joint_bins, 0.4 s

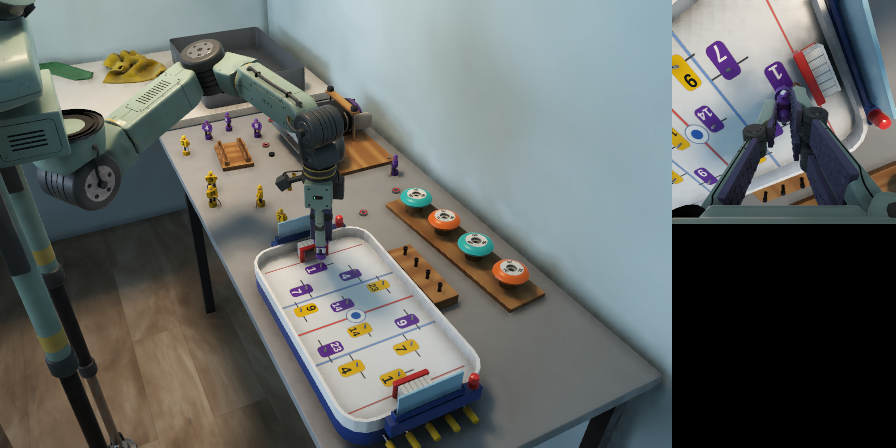R joints -35 106 87 112 -106 -87 -48, 639 -176 885, 0 0 -100, 50 87 0, 12. Torso joints 621. Base. Camera 251 -1057 1608, 35 73 -59, 90 -43 0

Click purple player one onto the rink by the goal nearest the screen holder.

128 127 131 129 130 131 128 0 128 128 128 128
